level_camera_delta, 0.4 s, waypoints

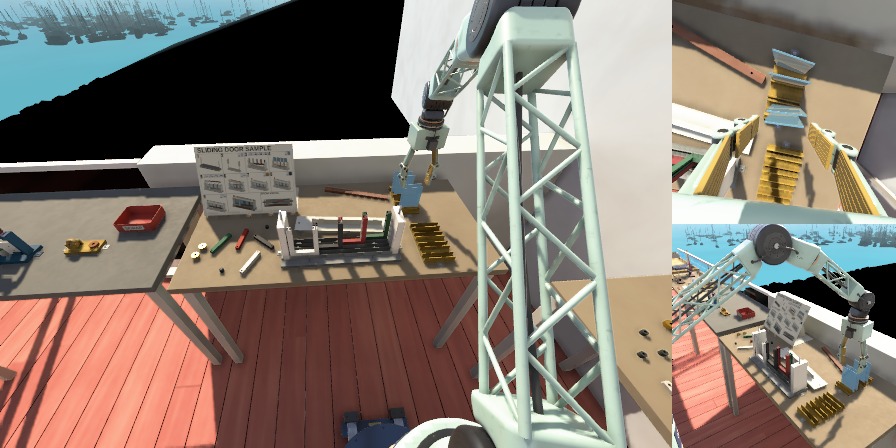R 339 620 916, 0 100 0, 99 0 15, 97. Base. Camera 783, 0 69 72, 100 0 0

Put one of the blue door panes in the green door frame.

R500539501
